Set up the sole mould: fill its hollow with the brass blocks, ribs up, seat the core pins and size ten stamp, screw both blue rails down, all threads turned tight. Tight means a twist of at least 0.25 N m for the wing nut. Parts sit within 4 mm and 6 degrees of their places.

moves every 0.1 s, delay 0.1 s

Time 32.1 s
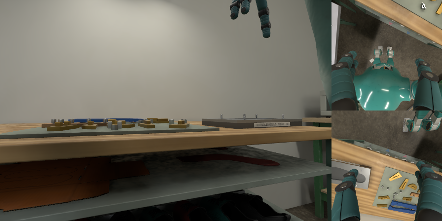C498 R553444343499600500422499437126t500425646i512574647m488574647e497416304 L460438285500600500577500563126t500575645i512426647m488426647e415414237 E461499

hold
R500498500 L500498500
R500494500e500500505 L501493499e501495500
R501487499e500497508 L501487499e502488499
R501482499e501491508 L501482499e502482497
R501477499e503487506 L500478500e504478497
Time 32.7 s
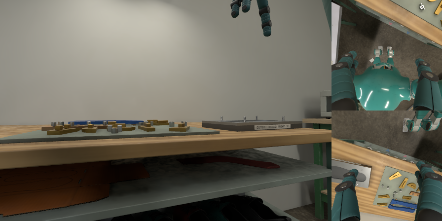C499 R554443342500600500422500437126t500425646i512574647m488574647e498418306 L461437284500600500577500563126t500575645i512426647m488426647e416415237 E461499

R500473499501500501500e505482503 L500473499501500501500e506475496
R500474500e505479499 L500473499e506476496
R500477500e503478497 L501476499e505477496
R500479500e503479496 L500479500e504478497
R500480500e502480496 L500480500e503480497
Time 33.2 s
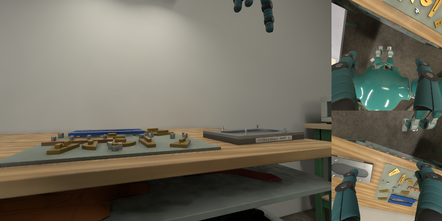C498 R555441341499600501422499437126t500425646i512574647m488574647e500420306 L462434283499600501577500563126t500575645i512426647m488426647e419414234 E461499

R501481499e502480496 L501481500e502481498
R501479499e502479496 L501479499e503479497
R501478499e503478496 L501478499e504477496
R500478499e503477495 L501478499e504478496
R500479500e503478495 L500478500e504479496
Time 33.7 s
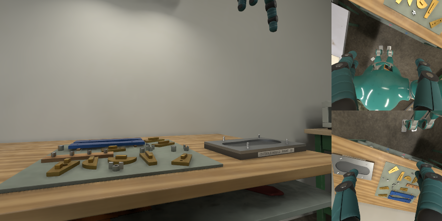C498 R556442339499600501422499437126t500425646i512574647m488574647e503419302 L463435281499600501577500563126t500575645i512426647m488426647e423414230 E461499

R500478500501500500500e504478494 L500477500501500500500e505478495
R501479499e504479494 L500480500e505479495
R501480499e505480494 L501481499e505480496
R500481500e505480493 L500481500e506480495
R499482501e506481493 L499482501e507481495
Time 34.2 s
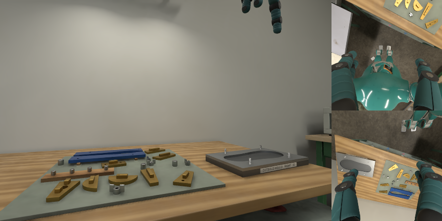C498 R557444338499600502422500437126t500425646i512574647m488574647e507422297 L465438280499600502577500563126t500575645i512426647m488426647e427416226 E461499

R498486502499500500500e506483492 L498487502499500500500e507485496
R498492503e505487492 L498493503e506487495
R497499504499500499500e502495496 L497500504499500499500e502493497
L498502503e501499501
R498504502 Le497506504
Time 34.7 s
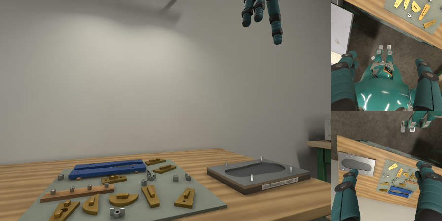C498 R557452339500600500422500437126t500425646i512574647m488574647e508428294 L464446281500600500577500563126t500575645i512426647m488426647e429422225 E461498

hold
hold
L496498492e496494492
L489498487e490490482
L477498477e481487468
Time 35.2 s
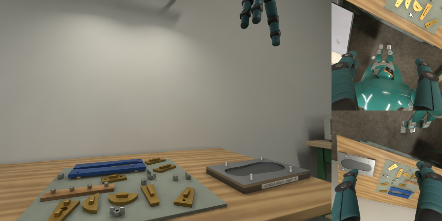C498 R557451339499600500422500437126t500425646i512574647m488574647e509428294 L462445279500600500577500563126t500575645i512426647m488426647e428421223 E461499

Re500498498 L467499466e476484454
L459498457e473486443
L454499452e469498446
L453497450e469506448
L453500451e472511450
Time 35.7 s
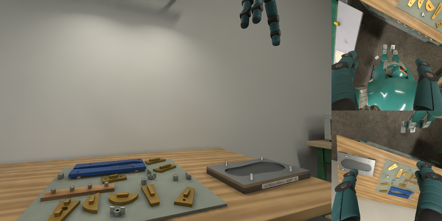C498 R557451338499600500422500437126t500425646i512574647m488574647e509427293 L443445258500600501577499563126t500575645i512426647m488426647e416416199 E461499

L453500452e479510448
L453498451e484511448
L453498450e491509448
L453500452e499506447
L458498456e508500451
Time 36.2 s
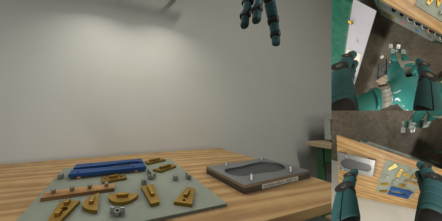C498 R557451339499600500422500437126t500425646i512574647m488574647e509427293 L415445229501600500577499563126t500575645i512426647m488426647e405422164 E461499

L463499461e511499459
L473500472e509499473
L484499483e506499484
L493499493e503498494
hold
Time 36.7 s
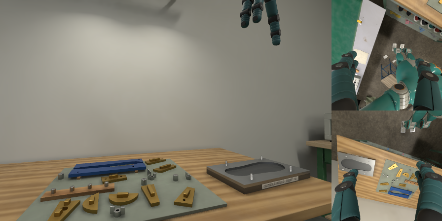C498 R557451338499600500422500437126t500425646i512574647m488574647e509427293 L402445216501600500577499563126t500575645i512426647m488426647e409422151 E461499

L500500500
hold
R500500499500499500500
R499501499500495500500e499496495 L500499500
R498503499500488500500e500488487
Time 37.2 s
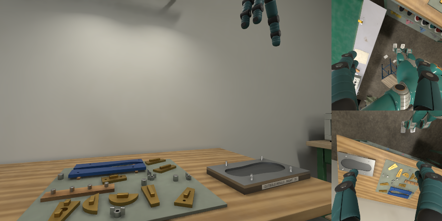C498 R557451338499600500424500435126t500425646i512574647m488574647e509426292 L402445216500600500577500563126t500575645i512426647m488426647e409422151 E461499

R495507498500477500500e501476473
R493509496500467500500e503471466
R491514495500458500500e502480471
R490515495501453500500e499488479
R488518496500451499500e495496485
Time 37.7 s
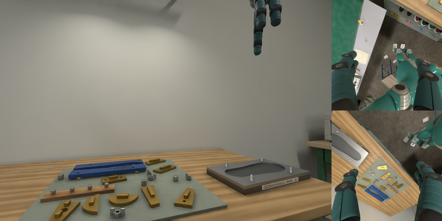C498 R552458337499600499479499402126t500425646i512574647m488574647e509416279 L402445216501600499577500563126t500575645i512426647m488426647e408422152 E461499

R489513495501451500500
R490516494500451500500
R490516495500451500500e498495485
R489515496500451500500e494500488
R489516496500451500500e491504491
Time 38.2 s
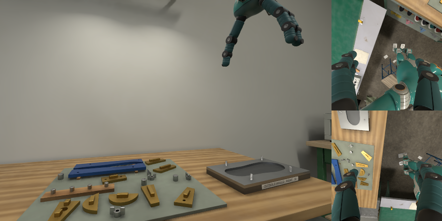C498 R547466334500600500564500423126t500425646i512574647m488574647e508413271 L402445216500600500577500563126t500575645i512426647m488426647e409422151 E461499

R489516495500451500500e489507493
R489515495500451500500e489508495
R490514495500455500500e488510497
R492512496500461500500e492505494
R494510497500472500500
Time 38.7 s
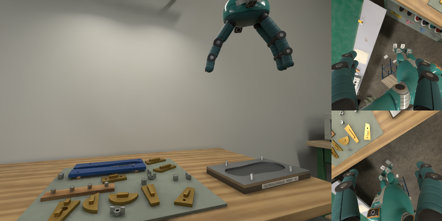C498 R542473331500600500600500490126t500425646i512574647m488574647e503417268 L402445216500600500577500563126t500575645i512426647m488426647e409422151 E461499

R496505498500483500500
R499502499500492500500
hold
hold
hold
R504501505501501497500
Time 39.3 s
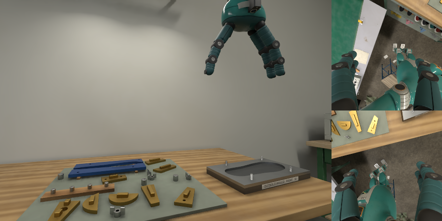C498 R540476330500600499599500513126t500425646i512574647m488574647e503416266 L402445216500600500577500563126t500575645i512426647m488426647e409422151 E461499

R509504511503502494500
R516511524505504489500
R523518537507506484500
R530522547510507479500
R536522553513507477500
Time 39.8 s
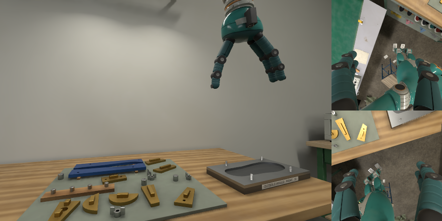C498 R547480340516599506598484507126t500425646i512574647m488574647e500423273 L402445216500600500577500563126t500575645i512426647m488426647e409422151 E461499

R539519555515506475500
R541516555516504474500
R543513555518502474500
R544511555519500473500
R543508556521497472500
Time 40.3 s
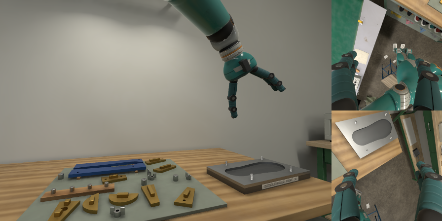C498 R572490373561574529579440486126t500425646i512574647m488574647e495452296 L402445216500600500577500563126t500575645i512426647m488426647e409422151 E461499

R542506558523493471500
R540502559526488470500
R535499558527483470500
R523496548524480474500
R512495536520479479500e520513517
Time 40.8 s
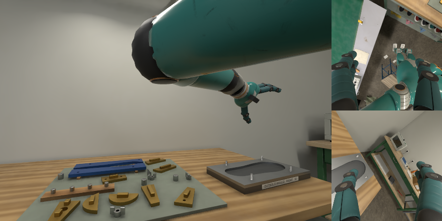C499 R593490404576516563545418466126t500425646i512574647m488574647e503482309 L402445216500600500577500563126t500575645i512426647m488426647e409422151 E461499

R504492529519477481500e522510517
R493492527519471481500e525529515
R481492525517463481500e531546513
R467493516514457482500e533545511
R455494506511454483500e535537509
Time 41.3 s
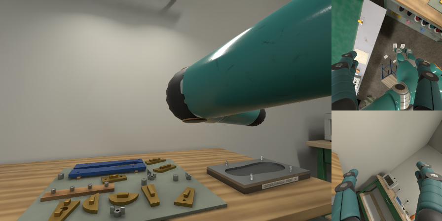C499 R589485420531470590537417459126t500425646i512574647m488574647e517498317 L402445216501600500577500563126t500575645i512426647m488426647e409422151 E461499

R445494494507453484500e532529507
R438495484502453485500e529522506
R435499475498454485500e524516504
R436500469496456485500e520510504
R439501464494459485500
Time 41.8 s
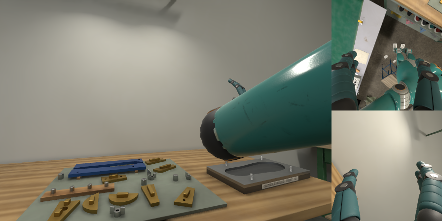C499 R559482414455465582539409483126t500425646i512574647m488574647e528508319 L402445216500600500577500563126t500575645i512426647m488426647e409422151 E461499

R441502460493462484500e517515500
R443501456493464483500e523524496
R444504453492465481500e529526495
R447504450492466479500e533521498
R450504447492468478500e534512501
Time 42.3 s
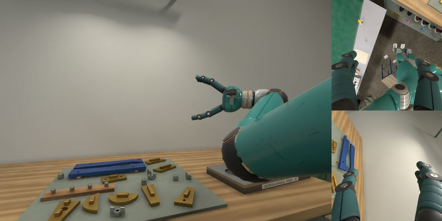C498 R527484391407495535510401514126t500425646i512574647m488574647e539517318 L402445216500600500577500563126t500575645i512426647m488426647e409422151 E461499

R454503443493470475500e536503504
R459500441495471472500e539491509
R466501442497474469500e541479514
R472500443499476467500e538465517
R480496446502480467500e532452518
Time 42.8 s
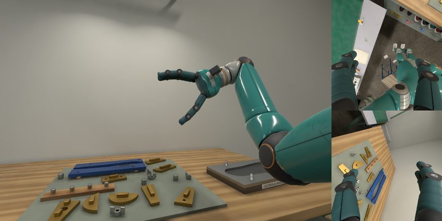C498 R503486357416550480447416514126t500425646i512574647m488574647e562512323 L402445216500600500577500563126t500575645i512426647m488426647e409422151 E461499

R489494451505485467500e526442516
R497493457508489467500e521436513
R507491463510493468500e520431508
R516490469512497469500e519430502
R526486474513503473500e523431494
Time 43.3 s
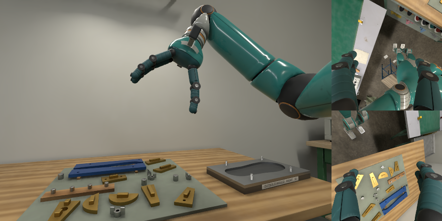C499 R502485334466591476408463490126t500425646i512574647m488574647e574479329 L402445216501600500577500563126t500575645i512426647m488426647e409422151 E461499

R534485478514507477500e527436487
R538487482512510482500e530450483
R537490485508511488500e529465482
R528492489505509494500e523479485
R518496493502506497500e515489490
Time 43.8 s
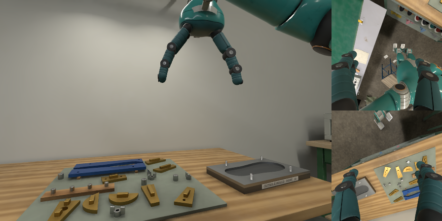C498 R519479325497600498400497499126t500425646i512574647m488574647e586457322 L402445216500600500577500563126t500575645i512426647m488426647e409422151 E461499

R509498497501503498500e509496495
R503500499500501499500
R500499500
hold
hold
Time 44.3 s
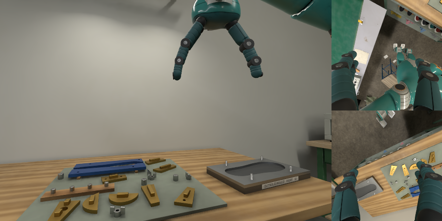C499 R524478323500600500400500505126t500425646i512574647m488574647e590454320 L402445216500600500577500563126t500575645i512426647m488426647e409422151 E461499

B501499501
B503496507
B508490515
B513484524
B518479532
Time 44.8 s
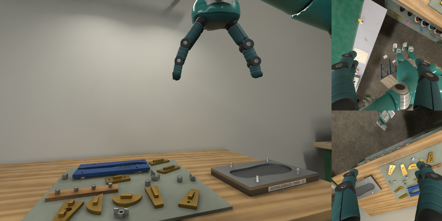C498 R524478323500600501400500505126t500425646i512574647m488574647e591454319 L402445216501600500577499563126t500575645i512426647m488426647e408422152 E461499

B522475539
B525471545
B528468550
B530466553
B531466555
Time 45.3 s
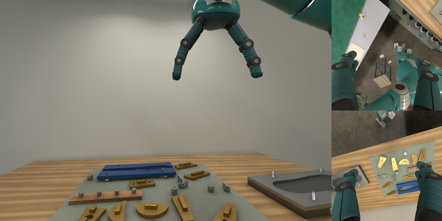C498 R524478323500600500400500505126t500425646i512574647m488574647e592454316 L402445216500600500577499563126t500575645i512426647m488426647e407422151 E461499

B530466555
B529467553
B528469549
B525471545
B522475539
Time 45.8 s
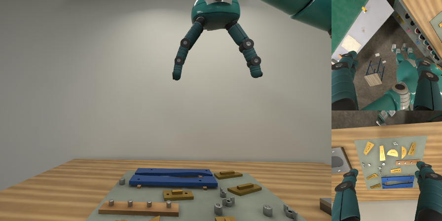C499 R524478323500600500400500505126t500425646i512574647m488574647e591454316 L402445216500600500577500563126t500575645i512426647m488426647e407422151 E461499

B518479532
B513485524
B508490516
B503496507
hold
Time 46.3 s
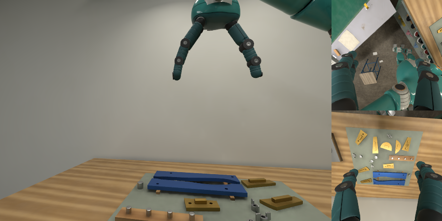C499 R524478323500600500400500505126t500425646i512574647m488574647e590454319 L402445216500600500577500563126t500575645i512426647m488426647e409422151 E461499

hold
hold
hold
hold
hold
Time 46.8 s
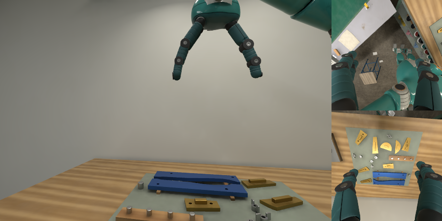C499 R524478323500600500400500505126t500425646i512574647m488574647e590454320 L402445216500600500577500563126t500575645i512426647m488426647e409422151 E461499

hold
E499501
E494516
E483541
E474563
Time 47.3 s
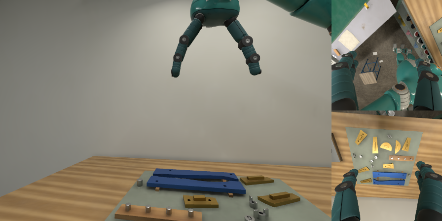C500 R523477323500600500400500504126t500425646i512574647m488574647e589453321 L402444215500600500577500564126t500575645i512426647m488426647e410422150 E461500

E472568
E480550
hold
hold
hold
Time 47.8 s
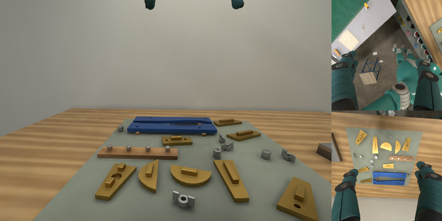C516 R512470324500600500400500493126t500425646i512574647m488574647e578447329 L404437203500600500569500572126t500575645i512426647m488426647e418415140 E454516

hold
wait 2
R503504505500503500500t500503500i500497500m500497500e508498497
R508510512500506500500t500512500i500488500m500488500e516495493
R515518522500512500500
R521526531500517500500t500510499i500490499m500490499
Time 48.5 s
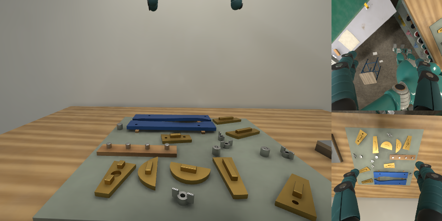C516 R513472327500600500400500497122t500430646i512569647m488569647e581445328 L404437203500600500569500572126t500575645i512426647m488426647e419415140 E454516

R527533540500521500500t500507499i500489499m500489499
R530536545500524500500t500506500i500489500m500489500
R531537546501525500500t500506500i500488500m500488500
R531538546501525500500t500506500i500487500m500487500
R531538546501525500500t500508500i500488500m500488500
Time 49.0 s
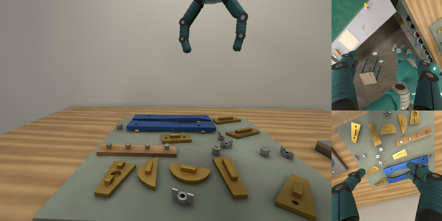C516 R527490348500600499407500536091t500443646i512551647m488551647e595447322 L404437203500600500569500572126t500575645i512426647m488426647e419415140 E454516

R531538546501525500500t500508500i500488500m500488500
R531538546501525500500t500509500i500488500m500488500
R531538545501525500500t500509500i500488500m500488500
R530538545501525500500t500509500i500488500m500488500
R530537546501525500500t500511500i500488500m500488500
